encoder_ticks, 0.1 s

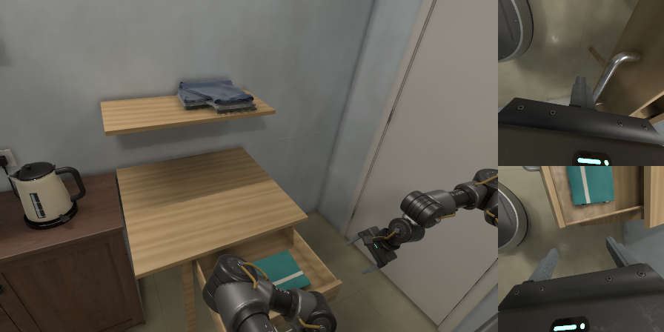R joints 100 48 -104 135 -66 -21 -100, 469 -233 886, 37 21 -90, 92 0 38, 90. L joints 81 4 -121 123 -63 -50 111, 382 31 720, 37 -24 -90, 93 0 38, 0. Torso joints 661. Base. Camera 115 423 1623, 73 -41 -54, -45 -89 7
3188,2599,860,3582,1303,1812,914,90,2968,2094,672,3451,1330,1475,3311,0,661,0,0,2048

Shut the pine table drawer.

3188,2599,859,3582,1302,1812,914,90,2970,2095,674,3451,1332,1477,3309,0,661,0,0,2048
